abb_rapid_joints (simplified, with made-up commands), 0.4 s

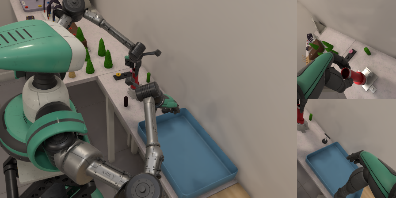R joints 102 63 -78 132 -103 76 -131, 418 -118 265, 0 0 -100, 92 40 0, 96, tips 15 -12 123, 21 106 124, 4 106 125, -13 107 122, -28 104 102. L joints -45 137 38 107 82 -85 130, 494 313 154, -1 0 -100, -24 -97 0, 23, tips 16 -27 124, 23 -65 125, 6 -65 124, -10 -40 60, -21 -40 54. Torso joints 267. Base. Camera 8 -799 1057, 34 66 -67, 91 -40 7
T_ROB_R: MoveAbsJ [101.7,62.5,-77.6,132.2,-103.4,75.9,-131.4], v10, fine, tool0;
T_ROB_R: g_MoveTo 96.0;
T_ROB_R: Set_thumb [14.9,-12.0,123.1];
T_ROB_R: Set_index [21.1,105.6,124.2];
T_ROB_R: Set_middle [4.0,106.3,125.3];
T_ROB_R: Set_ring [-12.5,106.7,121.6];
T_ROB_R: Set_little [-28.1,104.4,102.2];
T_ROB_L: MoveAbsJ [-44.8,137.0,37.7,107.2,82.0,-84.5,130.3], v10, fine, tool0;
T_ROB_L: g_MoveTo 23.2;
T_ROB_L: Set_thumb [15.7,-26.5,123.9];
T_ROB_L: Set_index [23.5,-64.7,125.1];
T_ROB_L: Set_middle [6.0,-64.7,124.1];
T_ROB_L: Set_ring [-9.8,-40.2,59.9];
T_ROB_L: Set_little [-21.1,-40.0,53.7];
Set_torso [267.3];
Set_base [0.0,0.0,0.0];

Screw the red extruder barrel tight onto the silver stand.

T_ROB_L: MoveAbsJ [-32.3,116.6,27.6,120.4,62.9,-57.5,82.9], v300, fine, tool0;
T_ROB_L: g_MoveTo 8.5;
T_ROB_L: Set_thumb [18.1,-55.1,113.3];
T_ROB_L: Set_index [21.4,-50.2,120.6];
T_ROB_L: Set_middle [5.5,-54.1,119.6];
T_ROB_L: Set_ring [-9.8,-41.2,57.4];
T_ROB_L: Set_little [-20.8,-40.0,52.5];
Set_base [0.1,0.0,0.0];
